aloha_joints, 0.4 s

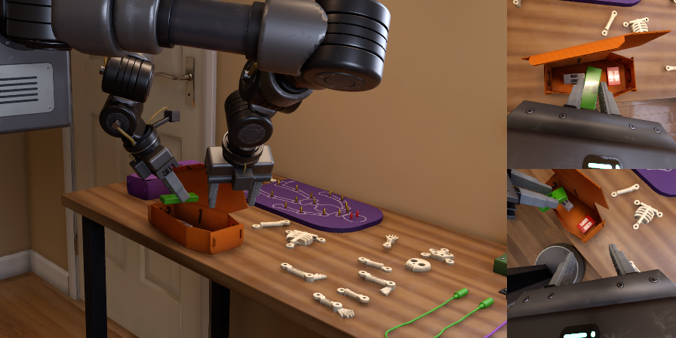R joints 86 51 -113 128 -35 -20 -92, 434 -175 932, 23 50 -84, 91 -42 0, 62. L joints 91 -14 -126 117 -77 -43 38, 432 0 897, 56 -9 -83, -16 -99 0, 27. Torso joints 796. Base. Camera -294 -1142 1328, 60 75 -27, 79 -62 3
[1.591, -0.251, -2.193, 2.038, -1.352, -0.758, 0.663, 0.25, 1.496, 0.886, -1.970, 2.236, -0.617, -0.356, -1.612, 0.57, 0.796, 0.000, 0.000, 0.000]

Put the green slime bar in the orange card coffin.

[1.593, -0.340, -2.176, 1.838, -1.363, -0.598, 0.743, 0.22, 1.510, 0.889, -1.967, 2.249, -0.628, -0.355, -1.597, 0.57, 0.790, 0.000, 0.000, 0.000]
